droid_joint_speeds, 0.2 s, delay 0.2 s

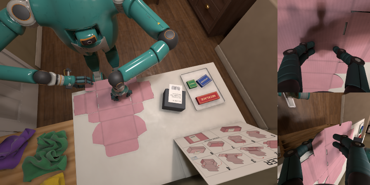R joints 66 75 -68 132 90 -36 -27, 338 -75 33, -2 70 -71, 4 71 70, 48, tips 0 -34 146, 12 32 146, -12 32 146. L joints 91 53 -76 105 82 -81 -18, 467 117 19, 1 -1 -100, 1 100 -1, 48, tips 0 33 145, 12 -32 147, -12 -32 147. Torso joints 432. Base. Camera 736 159 751, -35 8 -93, 24 97 0

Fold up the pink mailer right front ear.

[0.60, -0.57, -0.01, -0.01, -0.24, -0.81, 0.90, 0.62, 0.000, 0.000, 0.000, 0.000, 0.000, 0.000, 0.000, 0.000, 0.000, 0.01, 0.00, 0.00, 0.00, 0.00, 0.00, 0.00, 0.62, 0.000, 0.000, 0.000, 0.000, 0.000, 0.000, 0.000, 0.000, 0.000, -0.002, 0.000, 0.000, 0.00]
